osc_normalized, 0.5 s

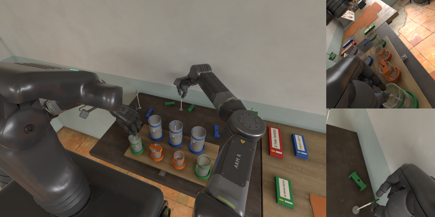R 662 10 110, 4 5 -100, 64 76 7, 5, tips 15 32 124, 15 61 126, 7 44 74, -10 40 66, -21 39 59. L 327 113 129, 1 -12 -99, 0 99 -12, 0, tips 15 -39 124, 16 -55 126, 7 -44 72, -10 -40 64, -21 -40 59. Base. Camera -5 -198 652, 66 32 -68, 39 -92 -6

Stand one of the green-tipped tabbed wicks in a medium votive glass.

[0.000, 0.000, 0.000, 0.000, 0.000, 0.000, 1.00, 0.001, 0.052, 0.000, 0.011, -0.065, -0.005, 0.000, 0.000, 0.000, 0.000, 0.000, 0.000, 0.000, 0.000, 0.000, 0.005, 0.000, -0.007, 0.000, 0.000, 0.000, 1.00, -0.001, 0.027, 0.003, -0.002, -0.031, 0.007, 0.000, 0.000, 0.000, 0.000, 0.000, 0.000, 0.000, 0.000, 0.000, 0.000, 0.000, 0.000]
